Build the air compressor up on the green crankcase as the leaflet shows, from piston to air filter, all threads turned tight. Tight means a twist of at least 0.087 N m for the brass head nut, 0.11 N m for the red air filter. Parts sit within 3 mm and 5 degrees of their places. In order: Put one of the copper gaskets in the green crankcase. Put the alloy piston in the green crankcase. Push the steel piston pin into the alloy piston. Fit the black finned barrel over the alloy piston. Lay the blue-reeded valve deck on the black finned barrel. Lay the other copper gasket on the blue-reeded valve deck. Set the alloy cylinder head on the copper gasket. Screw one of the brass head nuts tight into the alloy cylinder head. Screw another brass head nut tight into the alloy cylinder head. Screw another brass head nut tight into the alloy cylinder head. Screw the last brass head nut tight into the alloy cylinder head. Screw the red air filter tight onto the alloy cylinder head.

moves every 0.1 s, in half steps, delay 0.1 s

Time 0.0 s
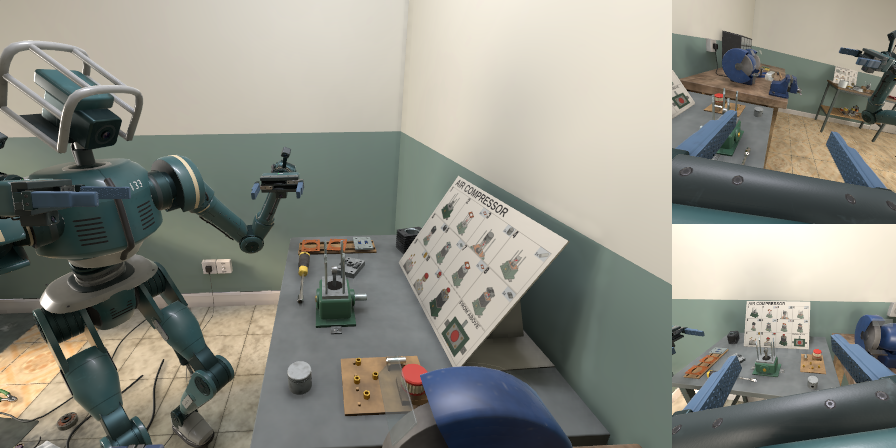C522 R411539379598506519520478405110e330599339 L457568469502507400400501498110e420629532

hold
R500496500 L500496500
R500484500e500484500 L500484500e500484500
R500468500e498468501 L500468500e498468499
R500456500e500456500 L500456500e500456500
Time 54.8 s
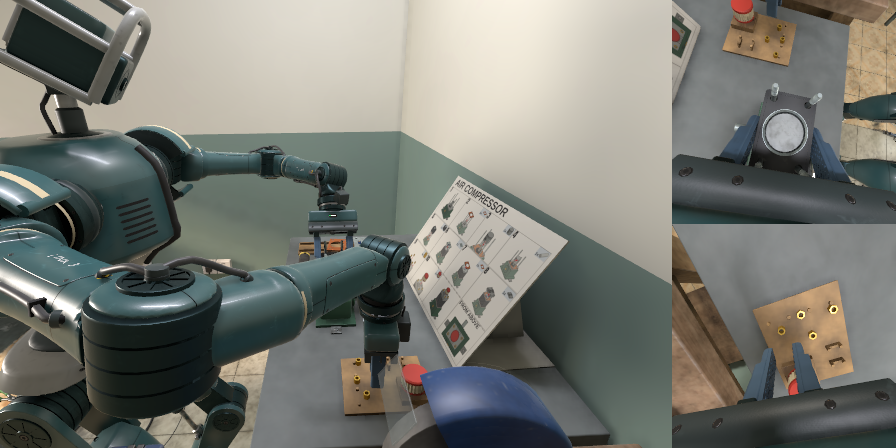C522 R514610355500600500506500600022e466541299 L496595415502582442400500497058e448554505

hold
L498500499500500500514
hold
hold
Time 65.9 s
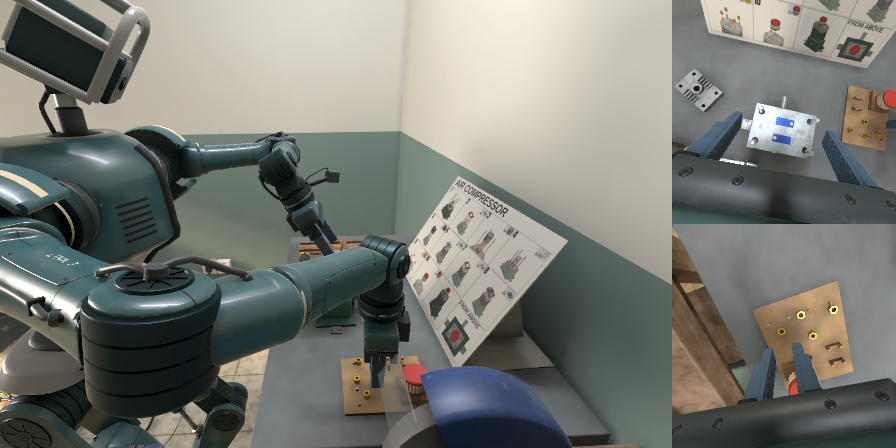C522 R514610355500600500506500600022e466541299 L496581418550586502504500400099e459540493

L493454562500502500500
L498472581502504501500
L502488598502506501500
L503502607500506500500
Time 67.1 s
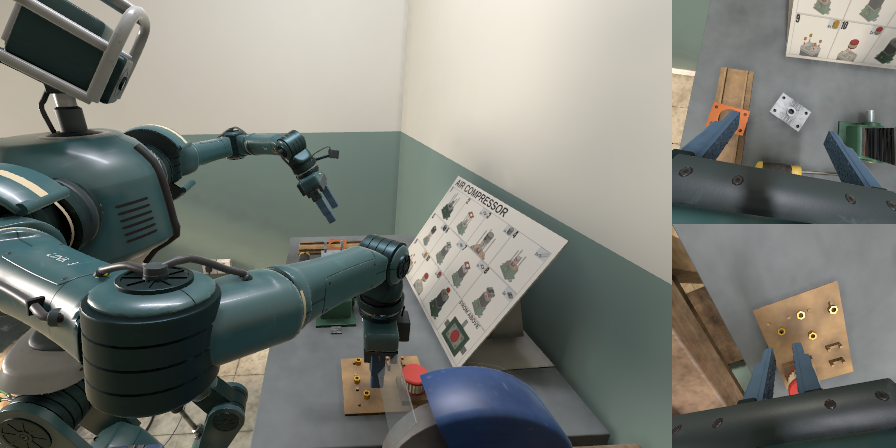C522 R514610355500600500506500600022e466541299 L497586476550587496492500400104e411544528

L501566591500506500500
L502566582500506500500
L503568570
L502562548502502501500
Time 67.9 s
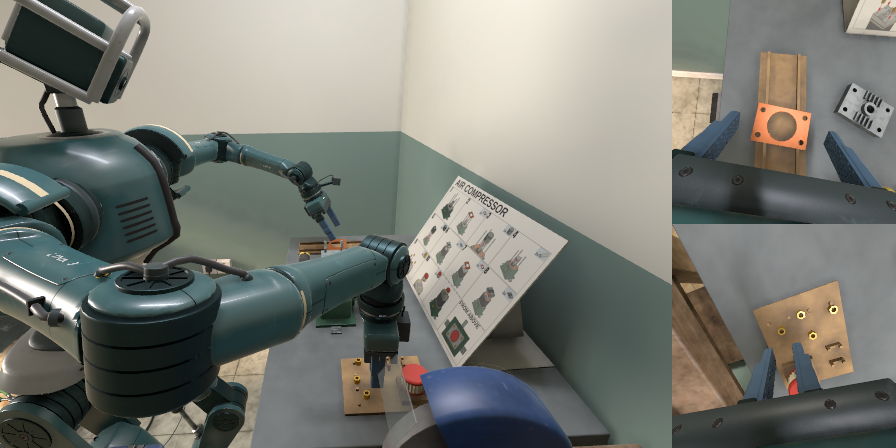C522 R514610355500600500506500600022e466541299 L498610499549587493487500401104e402546529

hold
hold
L505512498
L510524497
L514536497500498500500
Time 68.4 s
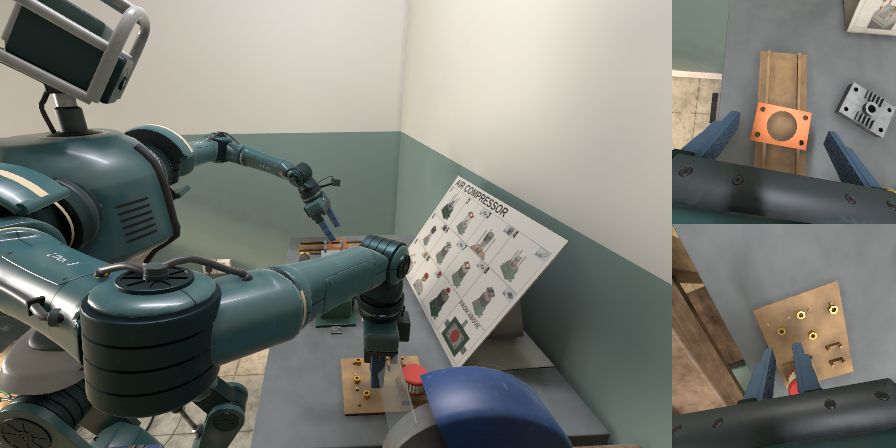C522 R514610355500600500506500600022e466541299 L498610499549587493487500401104e403546529

L513538499
L507534498
L503524499
L500514500
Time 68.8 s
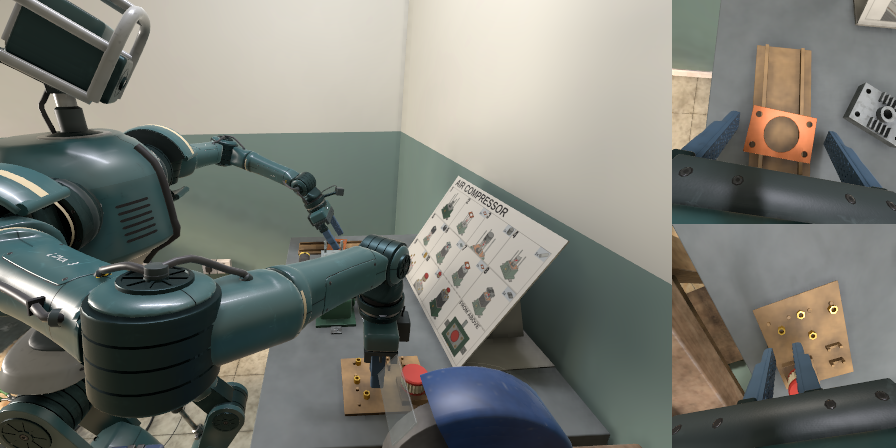C522 R514610355500600500506500600022e466541299 L501618499549587494488500401104e406549528

hold
hold
L500500500500500500477
hold
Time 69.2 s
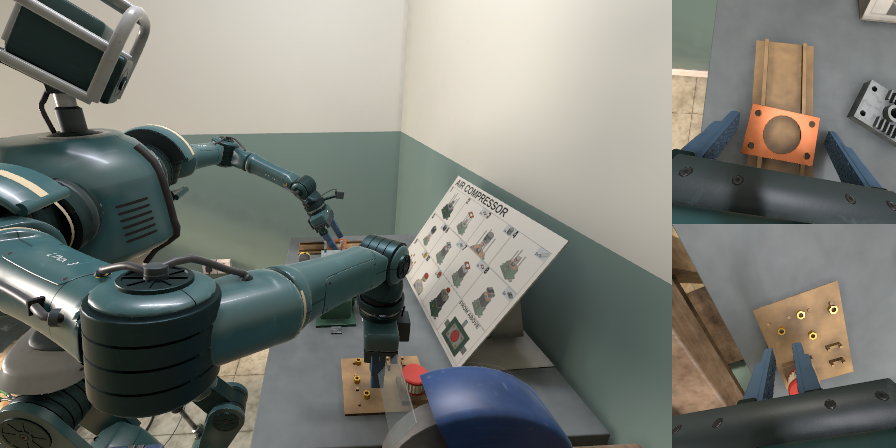C522 R514610355500600500506500600022e466541299 L501620499549587494488500401104e407549528

hold
hold
hold
hold
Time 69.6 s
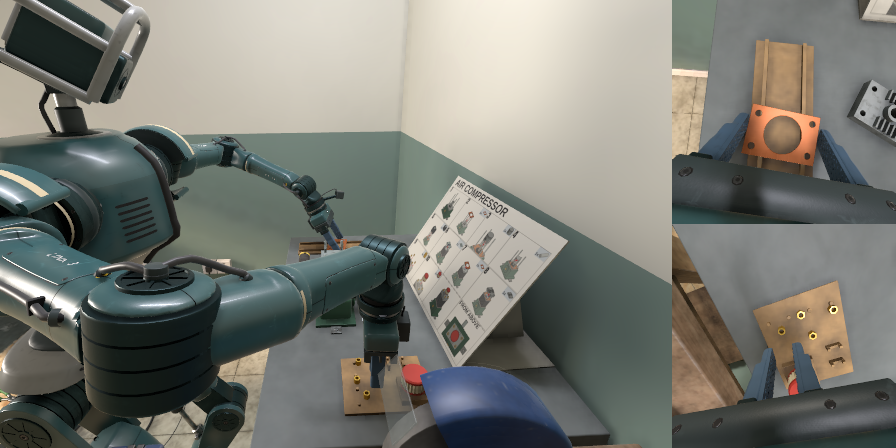C522 R514610355500600500506500600022e466541299 L501620499549587494488500401083e407549528

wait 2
L499478497
L496456494
L488446476501498498500
L475446454500496500500
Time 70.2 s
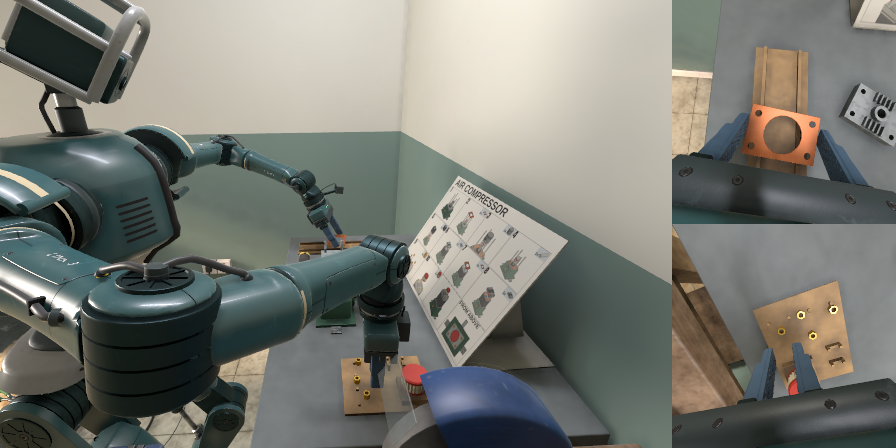C522 R514610355500600500506500600022e466541299 L500614498549587494488500401083e406548528

L463454430500496500500
L457460414500496500500
L452464408498494499500e513494499
L455464407498494499500
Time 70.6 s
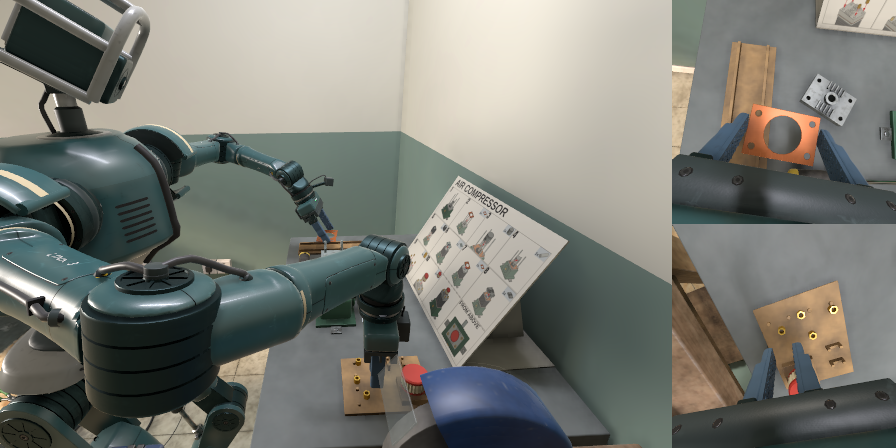C522 R514610355500600500506500600022e466541299 L492604482550587496491500400083e404546529

L459462407500496500500
L463464404499496502500
L470462402499494502500
L476462402500494500500
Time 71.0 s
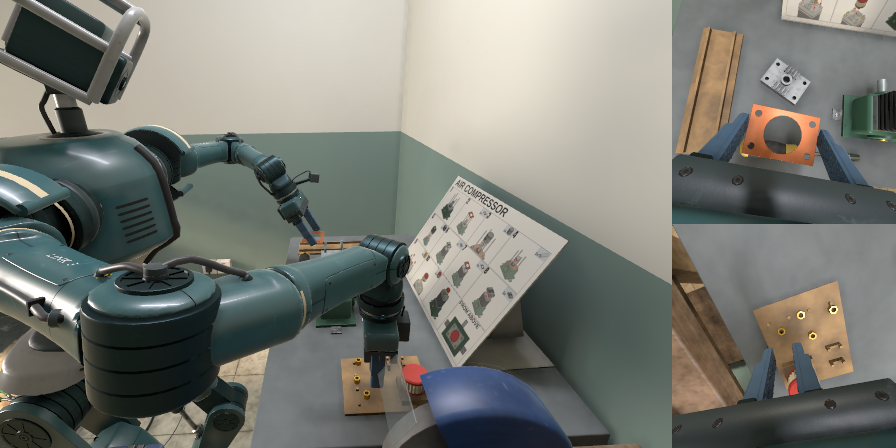C522 R514610355500600500506500600022e466541299 L483596462550587498495500400083e413547527

L485460402500496500500e610494449
L490462399500496500500
L495460397500494500500
L502460397497494501500
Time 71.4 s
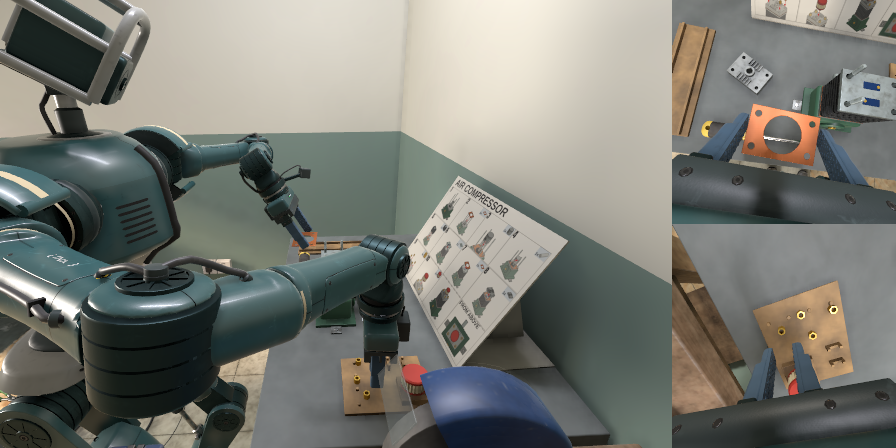C522 R514610355500600500506500600022e466541299 L480588441550586500499501400083e436546517

L505460401499496502500
L506464410500496500500e579474404
L503472428e552464422
L501482453498498499500e527460453
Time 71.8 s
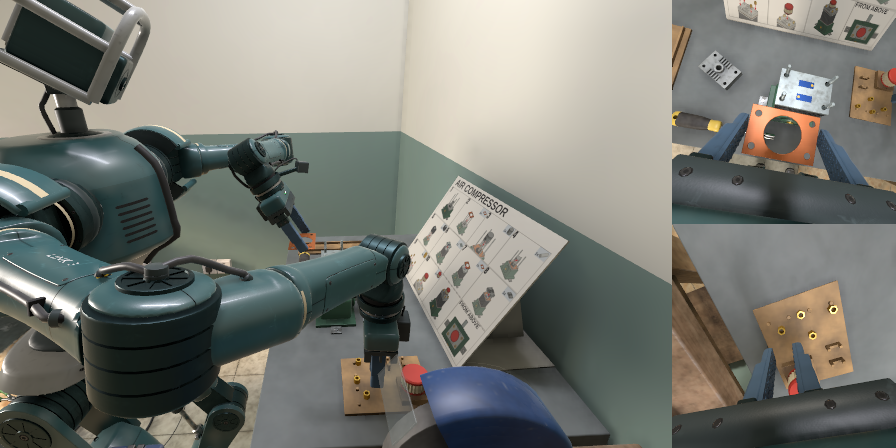C522 R514610355500600500506500600022e466541299 L480580421550587502503500400083e457542496

L503490477e511472478
hold
hold
hold
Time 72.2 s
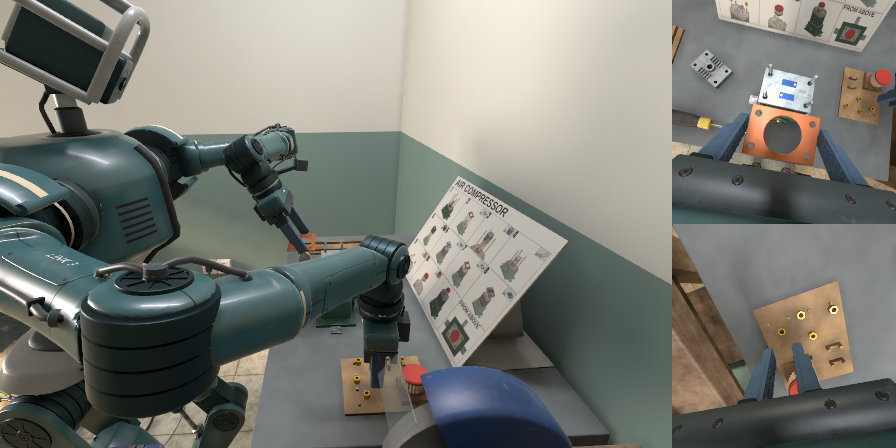C522 R514610355500600500506500600022e466541299 L481578416550587502503500400083e460537490

L519500501
L542500502
L563502503
L570502502
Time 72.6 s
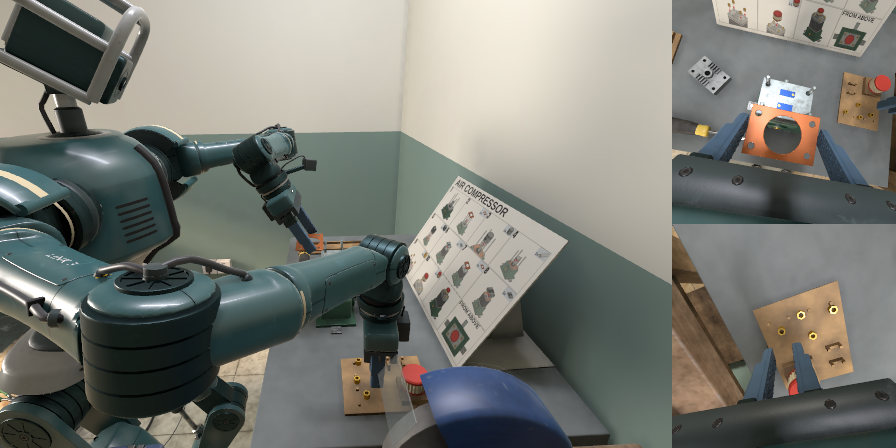C522 R514610355500600500506500600022e466541299 L489578416550587501503500400083e460538491

L559502502
L540504501
L519510501
L506514500
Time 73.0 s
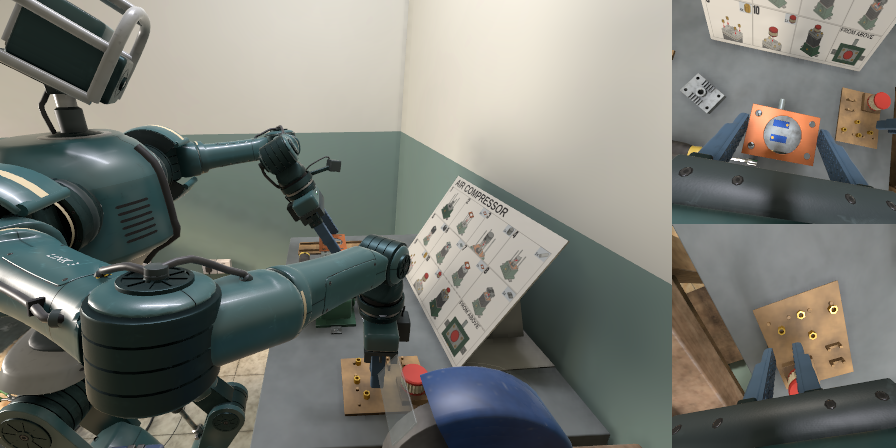C522 R514610355500600500506500600022e466541299 L498579417550587501503499400083e460538490

L500516500
L500518500
L500522500
L500526500
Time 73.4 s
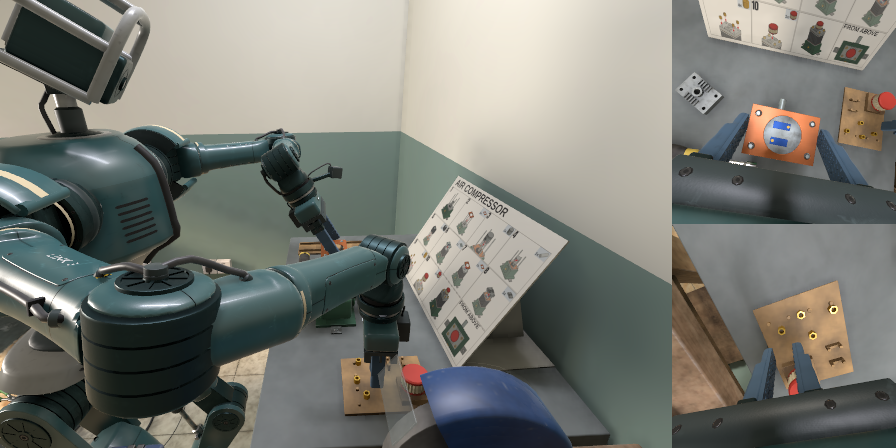C522 R514610355500600500506500600022e466541299 L498583417550587501503499400083e460541490

L500526500
L500522500502500501500
hold
hold
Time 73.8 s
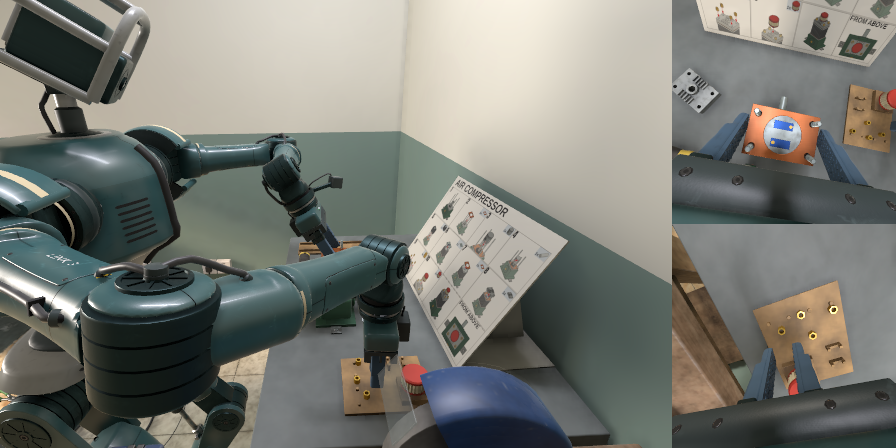C522 R514610355500600500506500600022e466541299 L498588417550587502503500400083e460543490

L500502500
hold
L500502500500500500515
hold
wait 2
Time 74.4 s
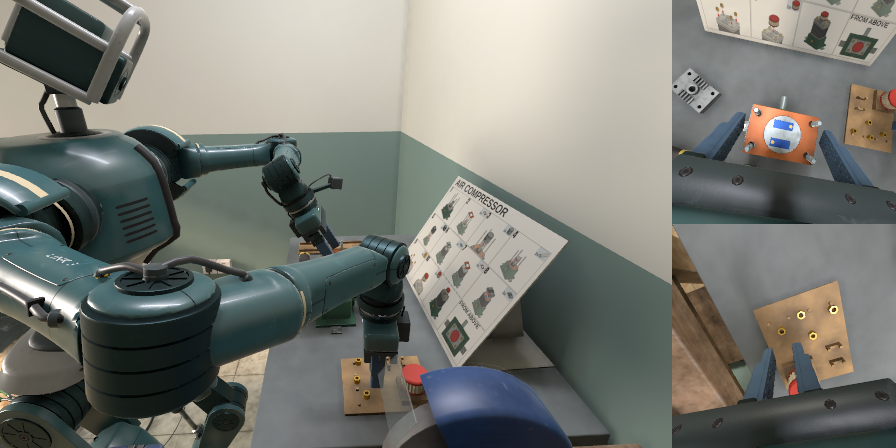C522 R514610355500600500506500600022e466541299 L498588417550587502503501400096e460543490

L498496499
L495480502
L491464505498502499506
L500454517500504500500
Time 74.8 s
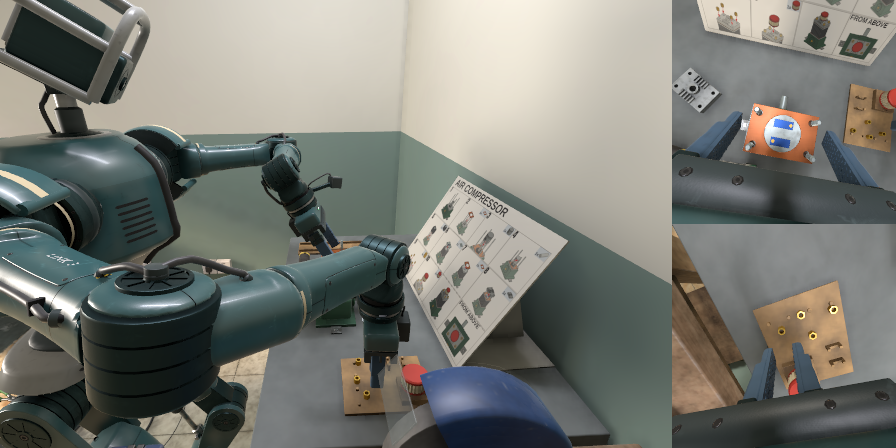C522 R514610355500600500506500600022e466541299 L498586417550587502503500400098e460543490

L514454531500508500500
L535466553500514500500
L552480570500518500500
L555494578500520500500e453502559
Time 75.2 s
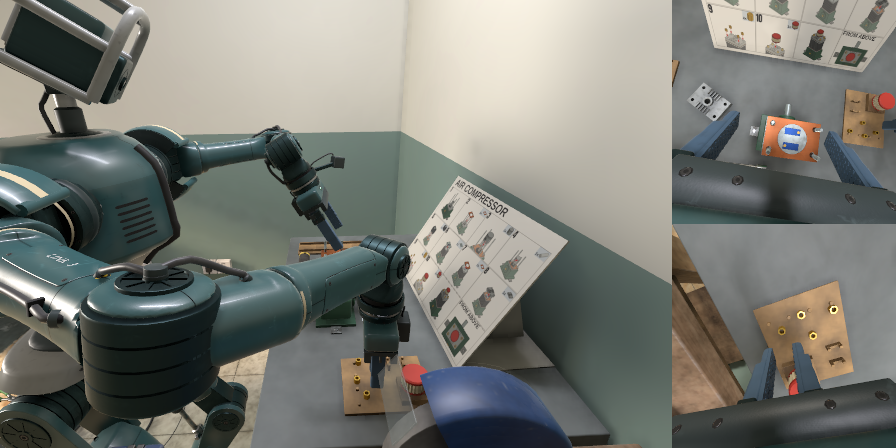C522 R514610355500600500506500600022e466541299 L501577423550587499497500400104e456539497

L550502580500522500500e450506556
L537514579500522500500e450512551
L523530578500522500500e446520550
L506544573500522500500e443520546
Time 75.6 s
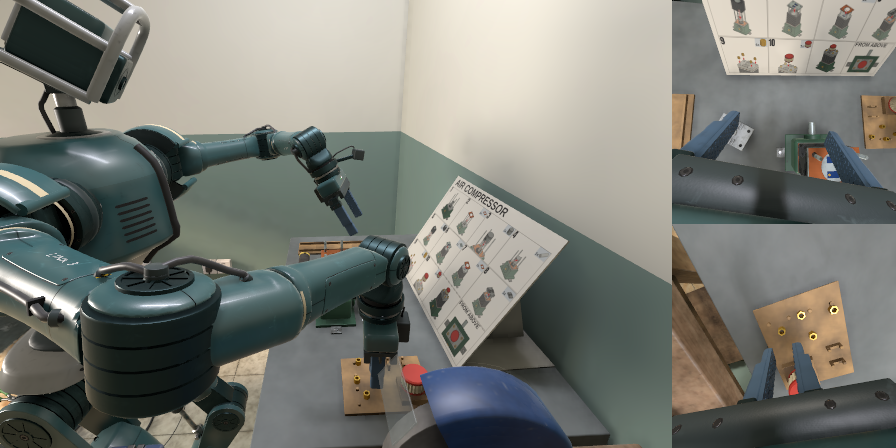C522 R514610355500600500506500600022e466541299 L512578442549587490479500402104e443542512

L489558571500522500500
L479568569500522500500
L474574567500522500500
L476574560500518500500
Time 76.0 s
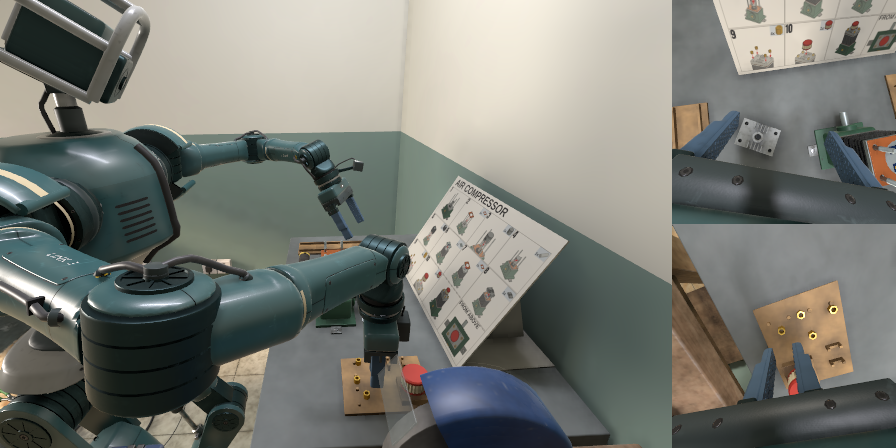C522 R514610355500600500506500600022e466541299 L510589456547587483466500406104e432545519

L481570548500514500500
L489558528500508500500
L496542511
L499522504
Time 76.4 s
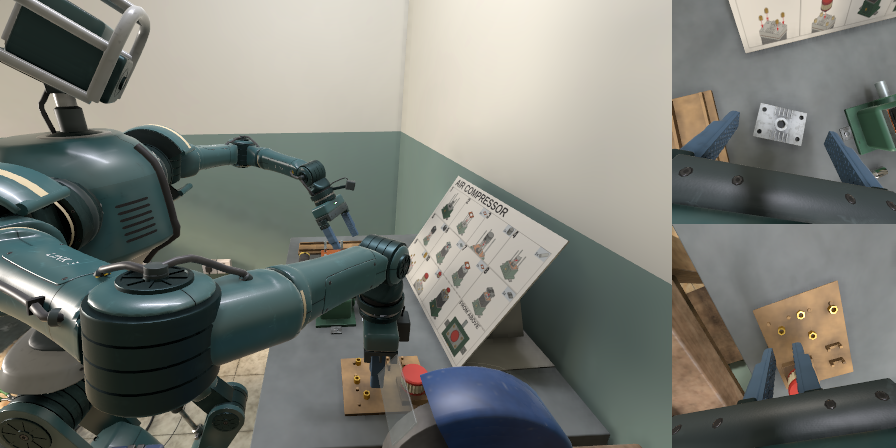C522 R514610355500600500506500600022e466541299 L506605466545586477456499410104e422550524

L499508502
hold
hold
L507520492
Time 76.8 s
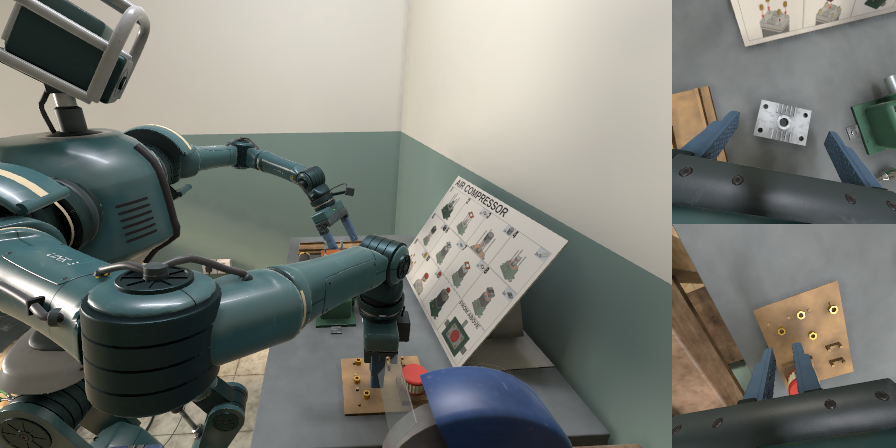C522 R514610355500600500506500600022e466541299 L506607466545587477456500410104e422550524

L516538487500502500500
L516550487
L512550492
L504546495e514512491
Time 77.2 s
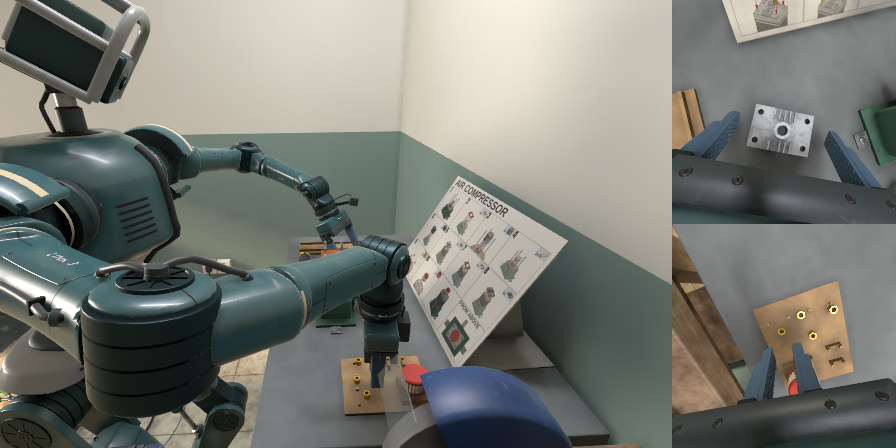C522 R514610355500600500506500600022e466541299 L509616464544587477455499411104e426554521

L503538499e509506495
L500522500
hold
hold
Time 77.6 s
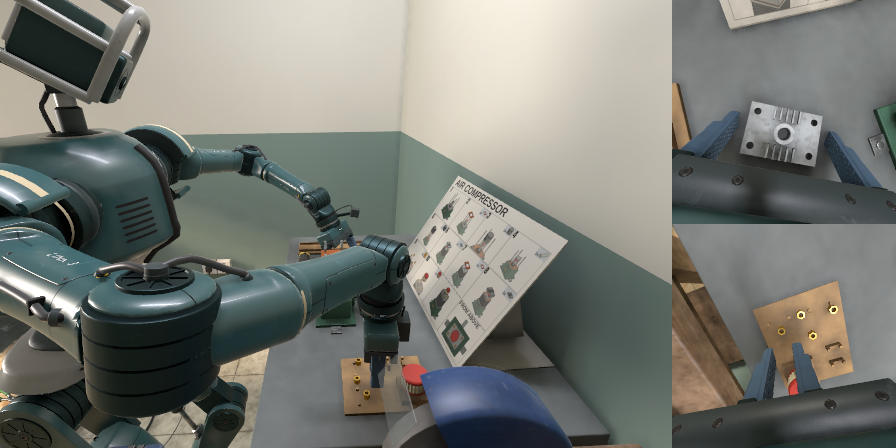C522 R514610355500600500506500600022e466541299 L509621464545587477455499411104e427555521

L500500500500500500472
hold
hold
hold
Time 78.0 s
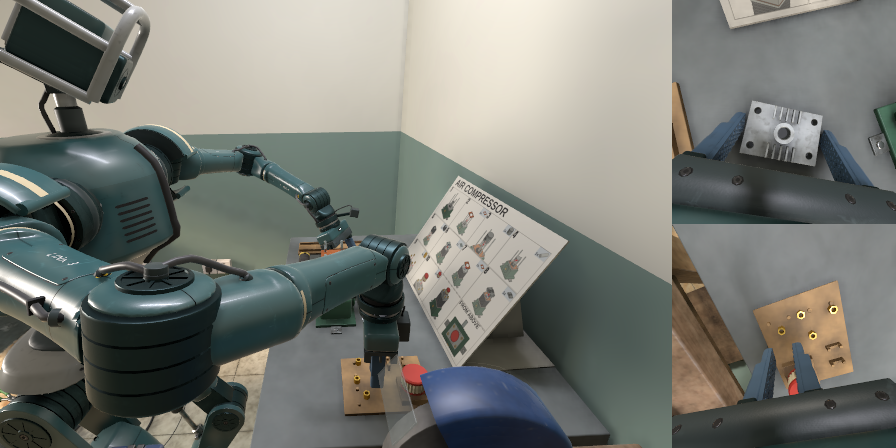C522 R514610355500600500506500600022e466541299 L509621464545586477455500411087e427555521

hold
hold
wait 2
L500476500
L501450498
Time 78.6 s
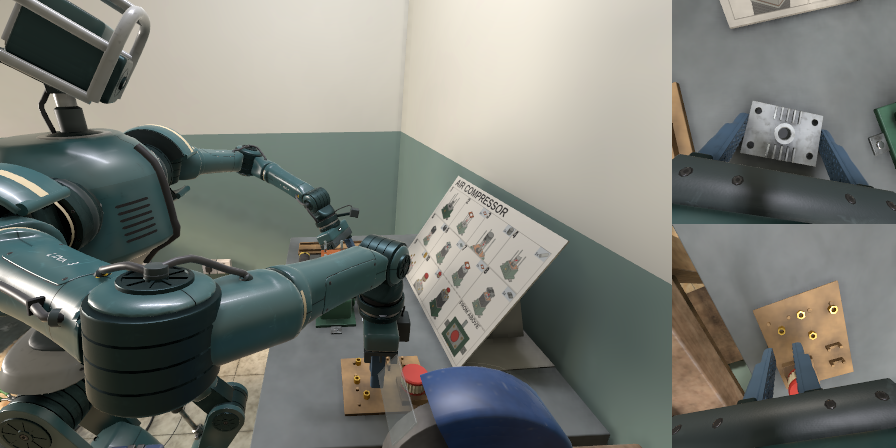C522 R514610355500600500506500600022e466541299 L509621464544587477455499411084e427555521

L501420496501498498500
L497402492
L491398486500494500500
L484402474500490500500
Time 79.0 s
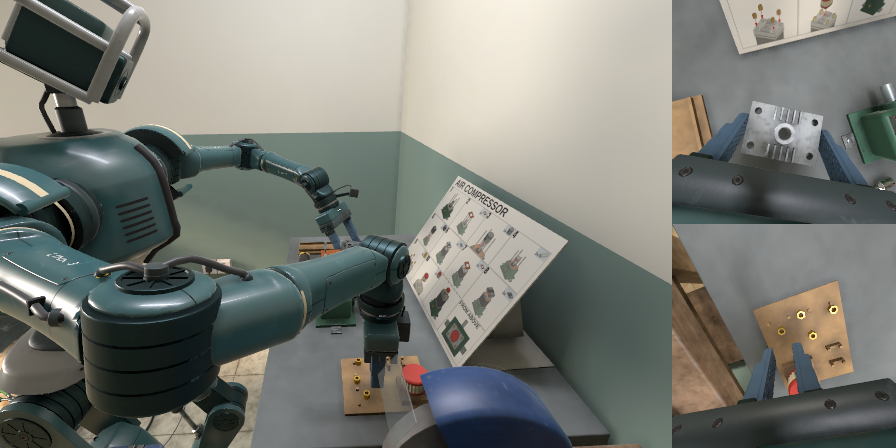C522 R514610355500600500506500600022e466541299 L508601462545586478457500410084e426549522

L479410460500486500500
L473414448500484500500e526470489
L465422437500480500500e537466482
L459432430500478500500
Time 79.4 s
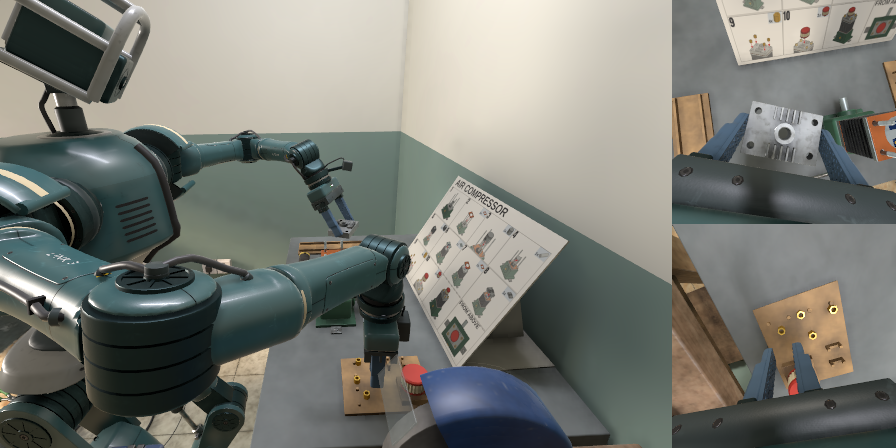C522 R514610355500600500506500600022e466541299 L503585454547587483466500406084e428545521

L455446424500476500500
L454458421498476499500
L449474416498476499500
L448488413500476500500
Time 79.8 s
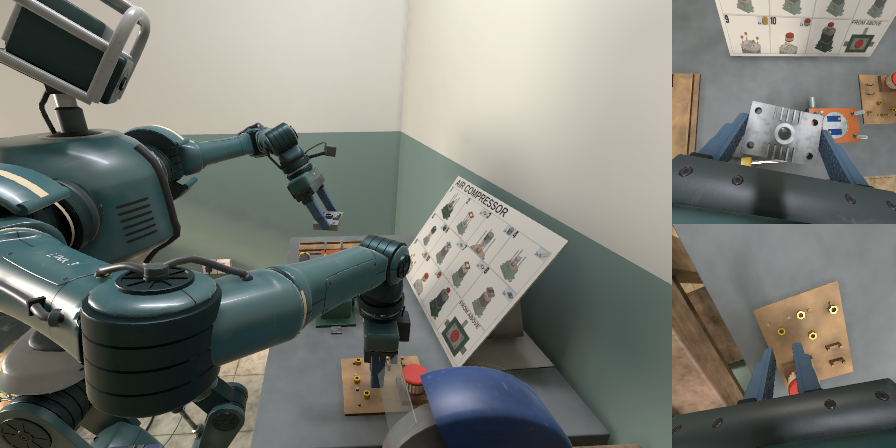C522 R514610355500600500506500600022e466541299 L492574435550586493486500401084e444538511

L450502414500476500500
L451512418500478500500e571484414
L462512438500484500500
L474508457498490499500
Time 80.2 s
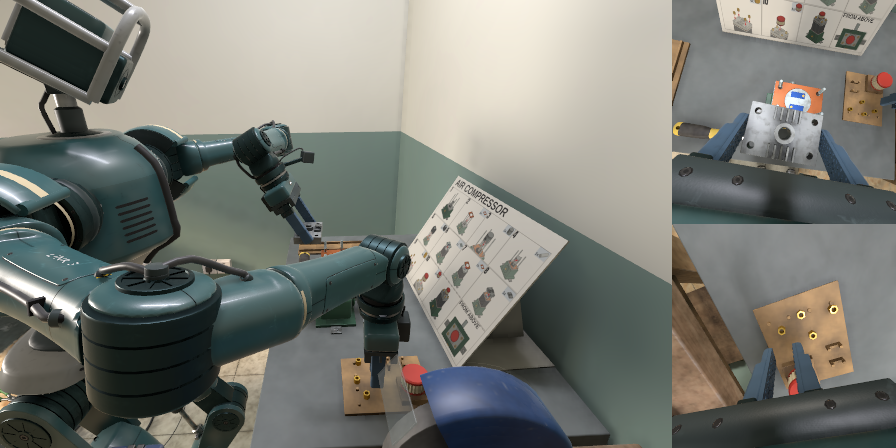C522 R514610355500600500506500600022e466541299 L482576419551586501501501400084e458535493

L487506480497494501500
hold
hold
L500498500
L503498499
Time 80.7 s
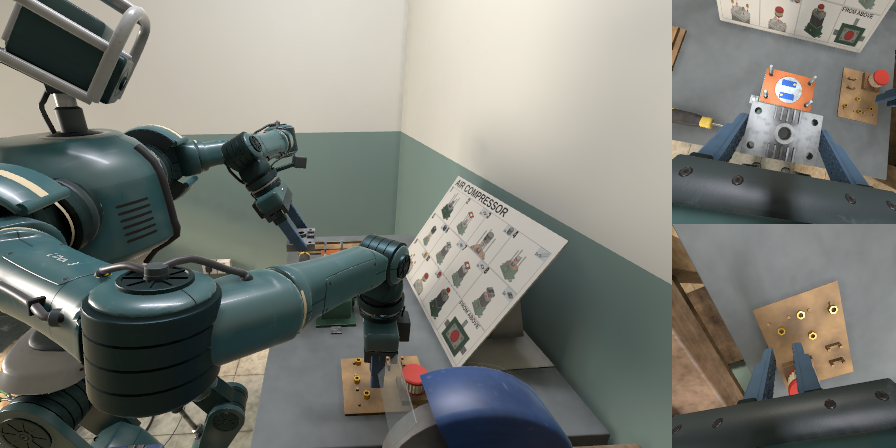C522 R514610355500600500506500600022e466541299 L480577416550587502504500400084e460535490

L522498500
L542498502
L562500505
L569500504
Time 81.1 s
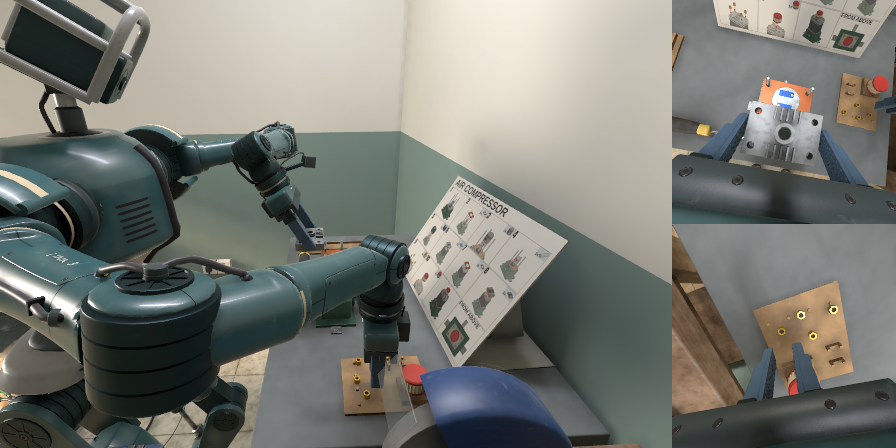C522 R514610355500600500506500600022e466541299 L486576416550587502504500400084e460536490

L559502504
L539504500
L518510498
L504514500
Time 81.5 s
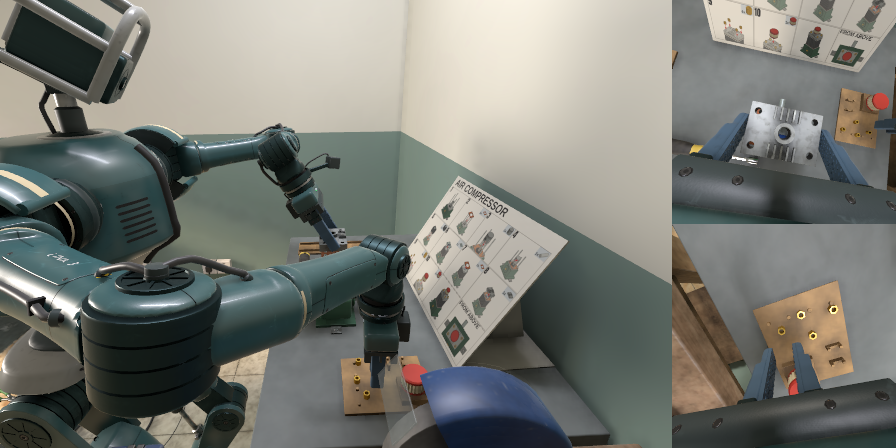C522 R514610355500600500506500600022e466541299 L497577417550587501504500400084e460537490

L500516500
L500516500
L500522500
L500530500
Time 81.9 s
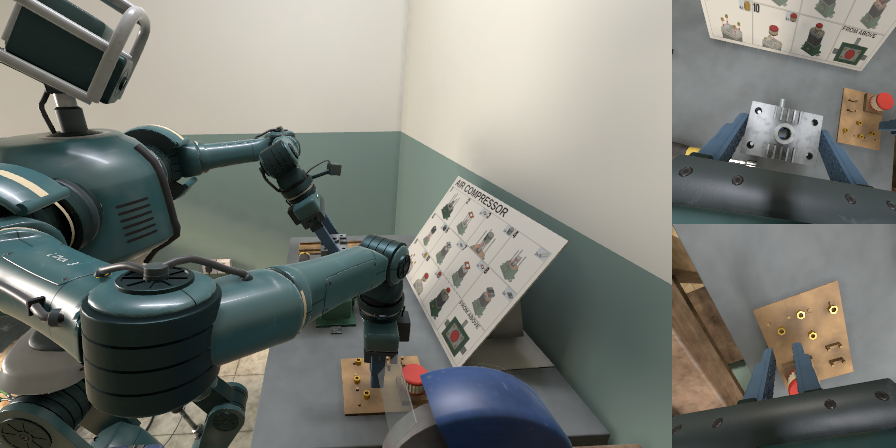C522 R514610355500600500506500600022e466541299 L498581417550587501504500400084e460539490

L497528501
L497520501
L498512499
hold
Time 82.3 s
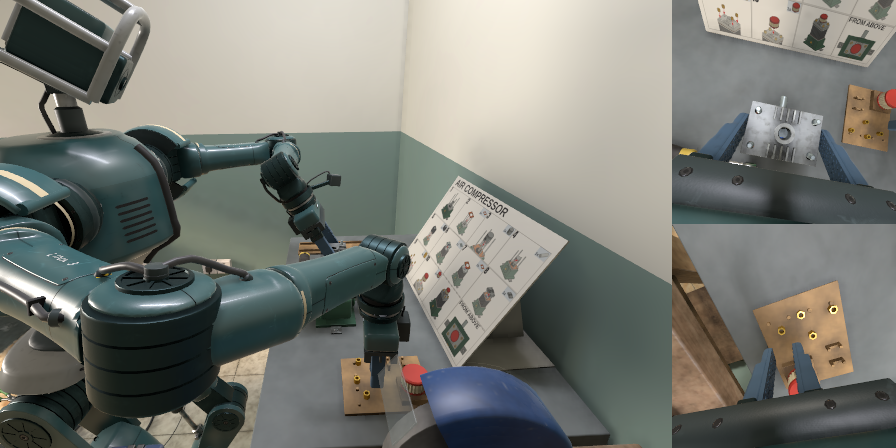C522 R514610355500600500506500600022e466541299 L497587417550587502504500400084e460542490

hold
L500500500500500500500
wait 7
L500500500500500500515
hold
hold
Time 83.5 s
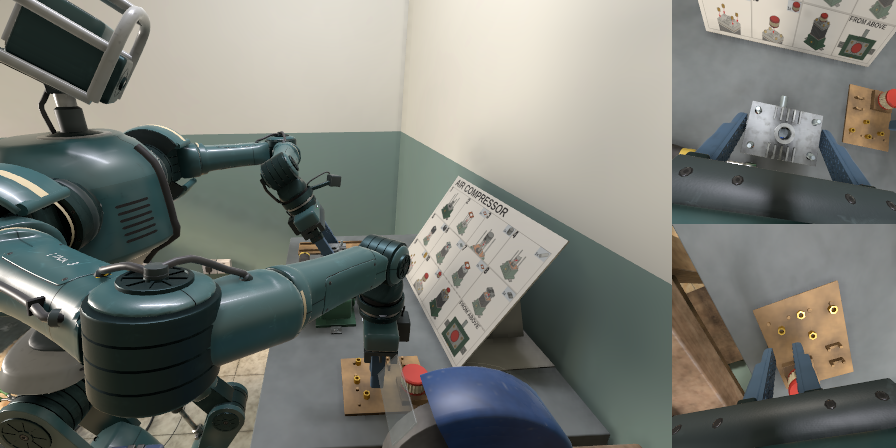C522 R514610355500600500506500600022e466541299 L497587417550587502504500400096e460542490

hold
R500502504 L500496500
R502508518500506500500 L497480501
R504516534500512500500 L494462504
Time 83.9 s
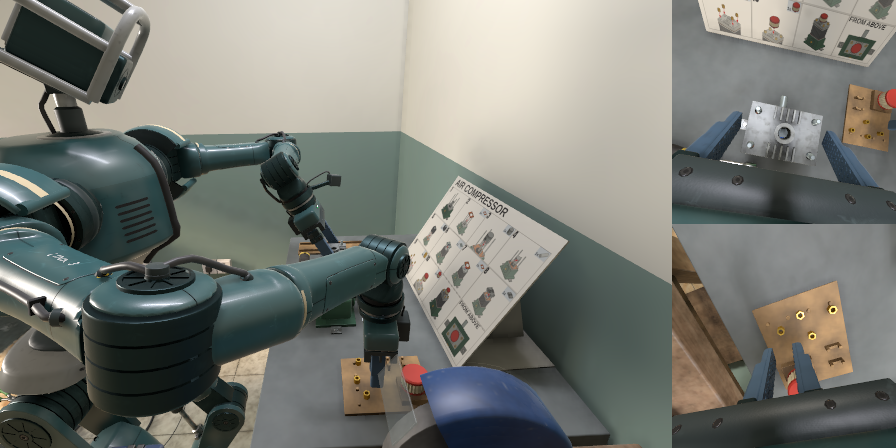C522 R514611356500600500506500600022e466541300 L497586417550587502504500400099e460542490

R507522543500514500500 L492448516500502500500
R506526545500514500500 L495442530500504500500
R503526531 L500452554500504500500
R500524515500504500500 L504470572500506500500
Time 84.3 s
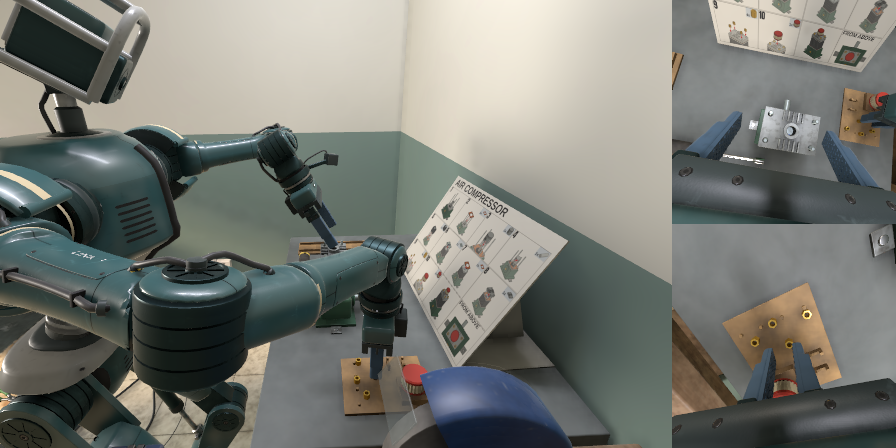C522 R515616365500600500516500599022e469544306 L496575422550586501502500400099e458537494

R500524504 L510488590500508500500
R499522502500500500485 L512498599500508500500
R500514500 L515502605500508500500
L515502605502508501500
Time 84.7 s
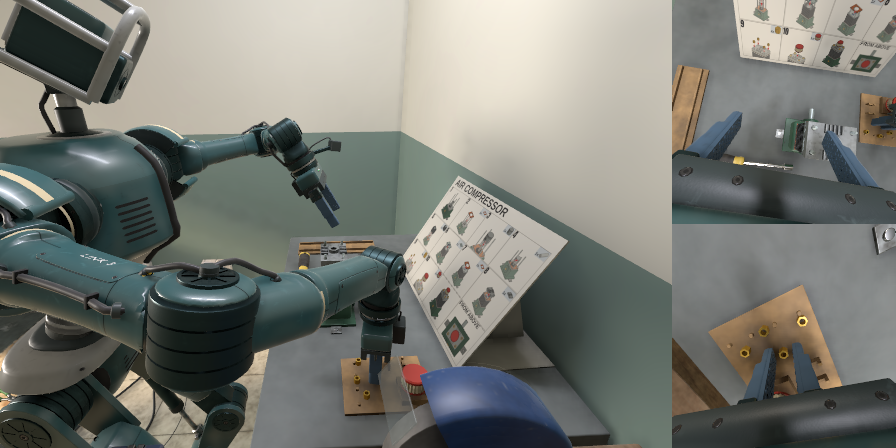C522 R515620366500600500517500599012e470547309 L499572444550586497495500400099e441539513

L514504607502508501500e418506556
L513504604500508500500e419504548
L512502599500508500500e428502536
L512502591500506500500
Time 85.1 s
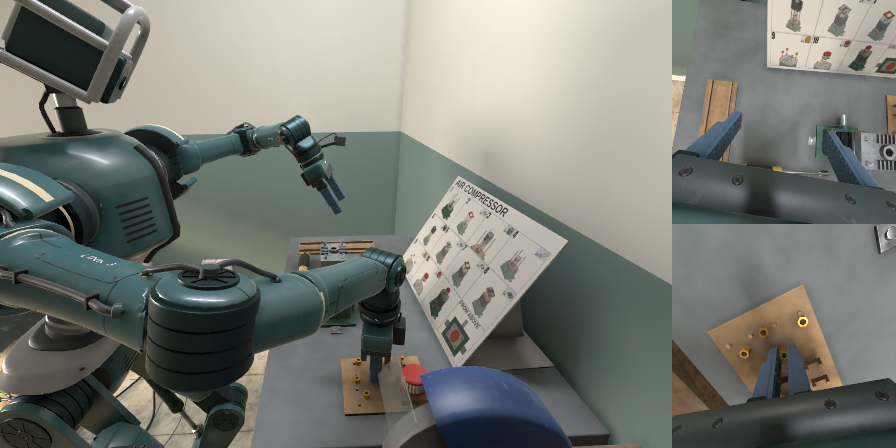C522 R515621366500600500517500599009e470547309 L501573466550587494489500401099e424540523

L510500568500506500500
L506500545
L503500520
hold
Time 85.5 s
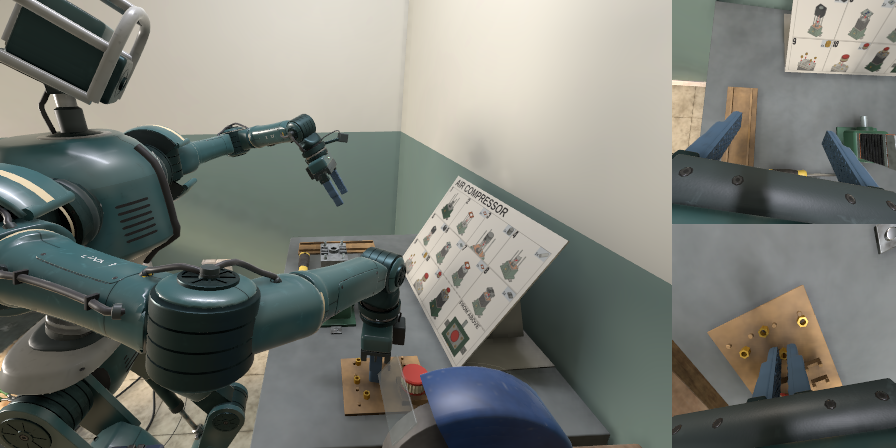C522 R515620366500600500517500599009e470547309 L503573476550586493486500401099e418541526

hold
hold
R500496500
R500478500 L500500500
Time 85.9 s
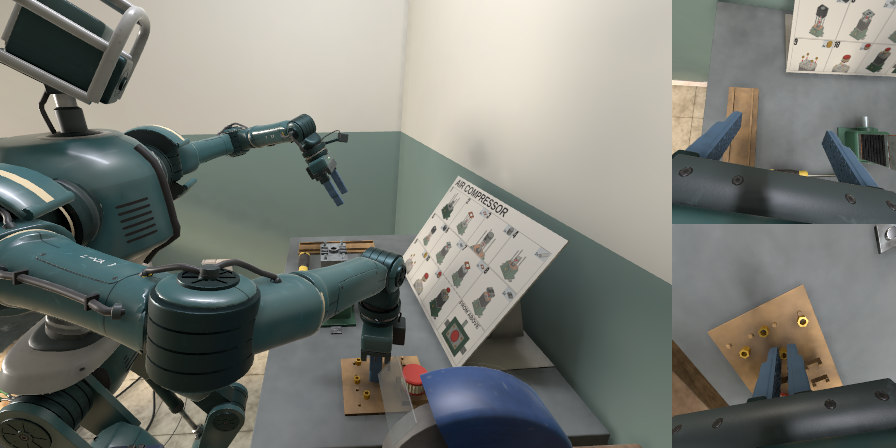C522 R515620366500600500517500599009e470547309 L503573476550586493486500401099e417541526

R498456506500496500500
R488438525500482500500
R476432549500468500500
R469428567500458500500
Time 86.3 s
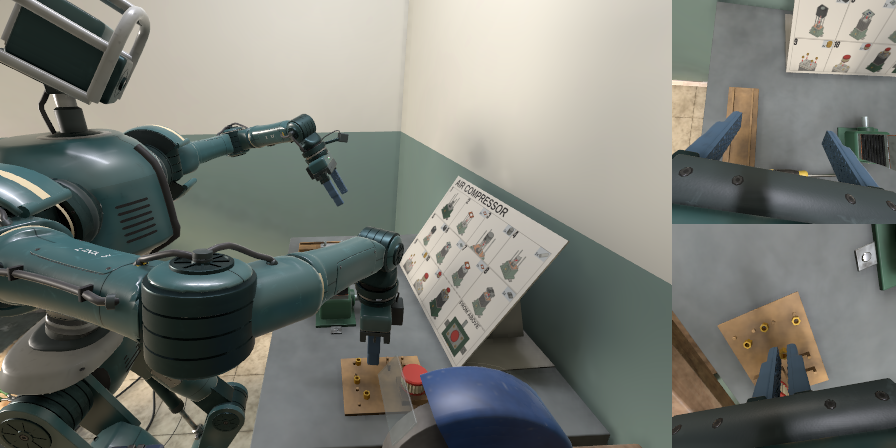C522 R514610369500600500508500600009e470543309 L503573476550586493486500401099e418541526

R464430574500452500500
R462430580500448500500
R463430578500446500500
R463428578500448500500e508458555
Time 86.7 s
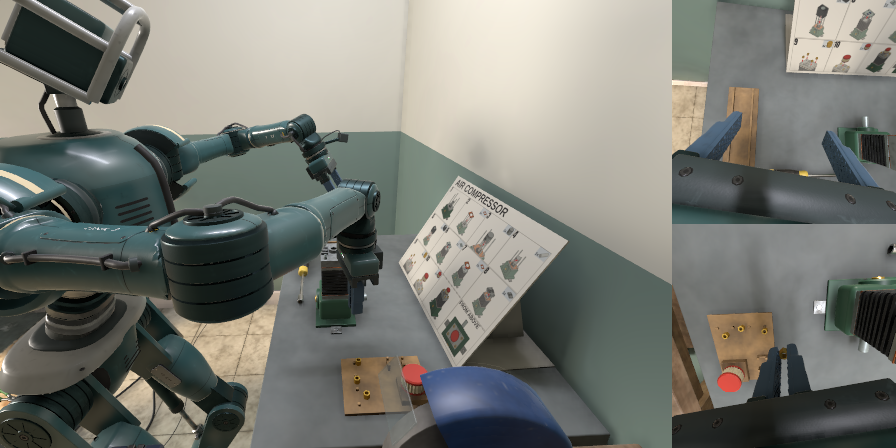C522 R506595385500600500472500596009e473536316 L503573476550586493486500401099e418541526

R463428578502448501500
R464430576502450501500
R464436574500452500500
R471452562500460500500
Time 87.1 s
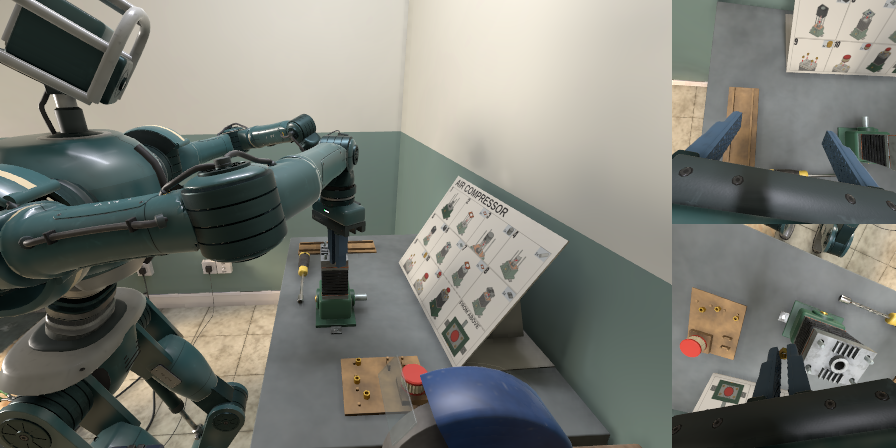C522 R497578404500600500435500576009e474526332 L503573476550586493486500401099e418541526

R478474545500468500500
R488500525500482500500
R495518513500492500500
R499518504
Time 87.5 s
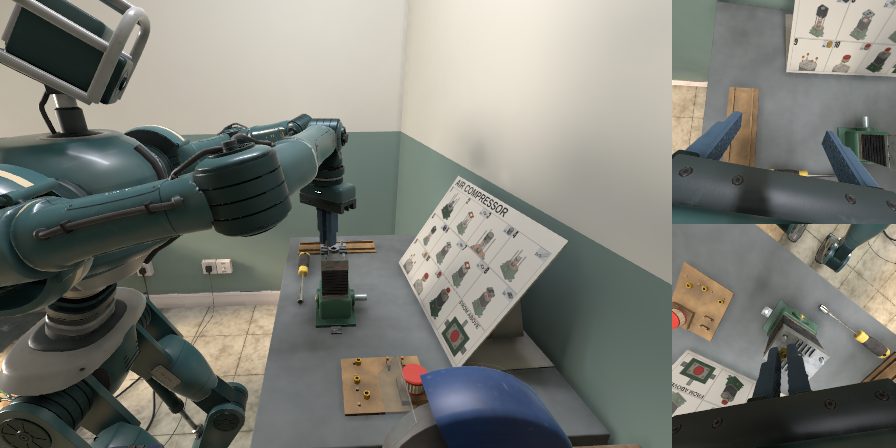C522 R494576410500600500424500565009e474525337 L503573476550586493486500401099e418541526

hold
hold
hold
R497502497
R494506493
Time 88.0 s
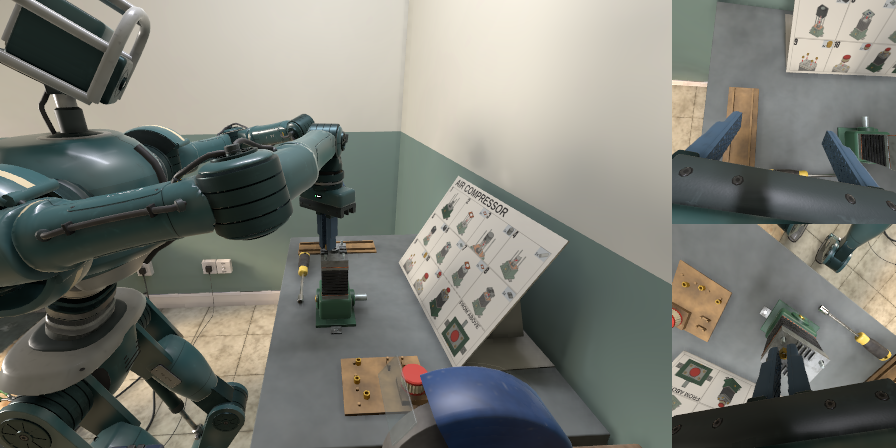C522 R493578410500600500424500565009e474526337 L503573476550586493486500401099e418541526

R494508493
R494508493
R497508497
R498510499
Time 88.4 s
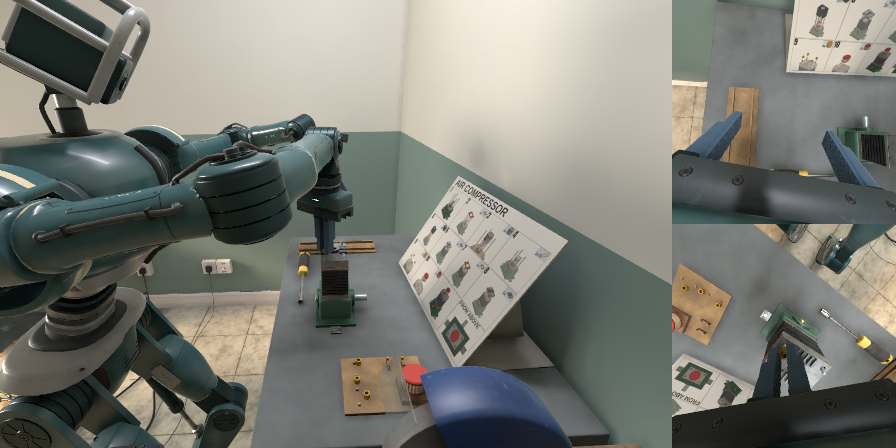C522 R492579409500600500424500565009e474527336 L503573476550586493486500401099e418541526

R500512500
R500512500
R500512500
R500510500
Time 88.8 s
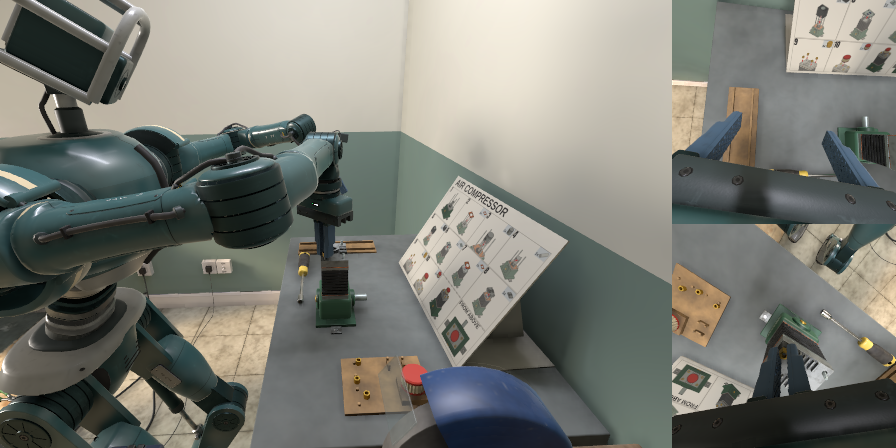C522 R492582409500600500424500565009e475528336 L503573476550586493486500401099e418541526

R500500500
hold
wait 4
R498500499500548500500
R498500499499596502500
